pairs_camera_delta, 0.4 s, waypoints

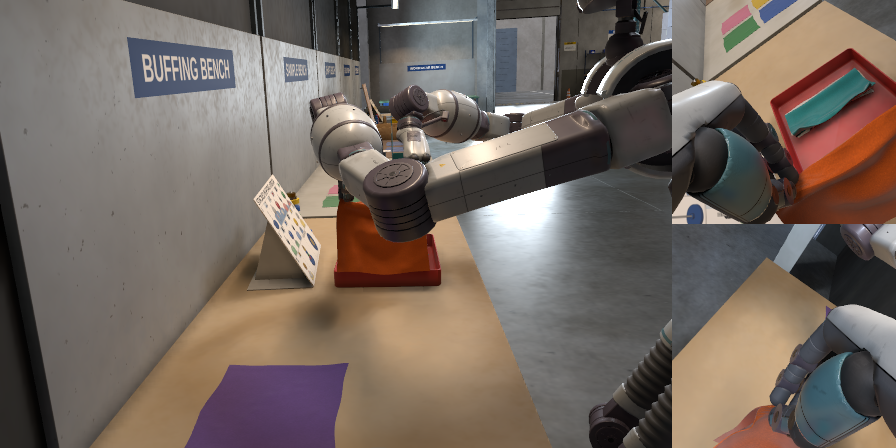R 218 -82 1559, 6 97 24, -10 24 -96, 0, tips 23 51 152, 30 70 154, 6 72 154. L 30 -77 1577, 5 97 24, -10 24 -97, 0, tips 21 -54 151, 29 -67 154, 6 -66 153. Base. Camera 586, -5 -97 -24

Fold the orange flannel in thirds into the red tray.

R: position x=+7 y=-15 z=+63 rotation rx=+0.2 ry=+0.1 rz=-0.1 thumb thumb_x=+0 thumb_y=+11 thumb_z=-4 index index_x=+0 index_y=-8 index_z=-3 middle middle_x=+0 middle_y=-5 middle_z=-2 | L: position x=+6 y=-16 z=+62 rotation rx=+0.2 ry=-0.1 rz=+0.3 thumb thumb_x=+2 thumb_y=-10 thumb_z=-4 index index_x=+0 index_y=+8 index_z=-3 middle middle_x=+1 middle_y=+2 middle_z=-2 | base forward=+0 left=+0 turn_left=+0.0
